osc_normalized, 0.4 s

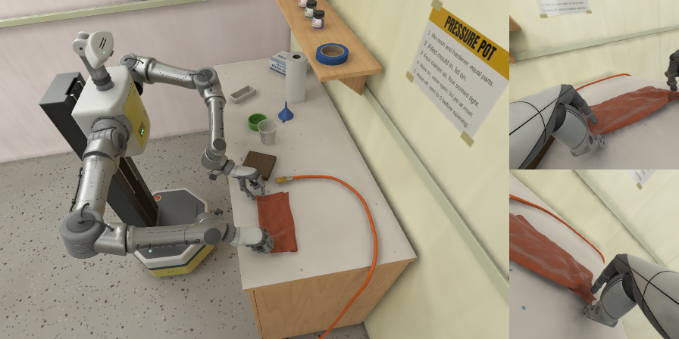R 588 -591 23, 32 -14 -94, 94 -9 34, 12, tips 15 31 134, 16 71 135, 7 46 79, -11 43 71. L 588 -363 22, 29 -44 -85, -94 5 -34, 11, tips 16 -32 134, 17 -71 136, 7 -47 80, -11 -43 71. Camera 572 -1055 984, 1 65 -76, 99 -10 -7

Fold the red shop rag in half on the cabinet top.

[-0.003, -0.001, 0.030, 0.000, 0.000, 0.000, 0.71, 0.000, 0.000, 0.000, 0.000, 0.000, 0.000, 0.000, 0.000, 0.000, 0.000, 0.000, 0.000, -0.005, 0.005, 0.028, 0.000, 0.000, 0.000, 0.68, -0.001, 0.021, 0.003, 0.000, 0.000, 0.000, 0.000, 0.000, 0.000, 0.000, 0.000, 0.000]
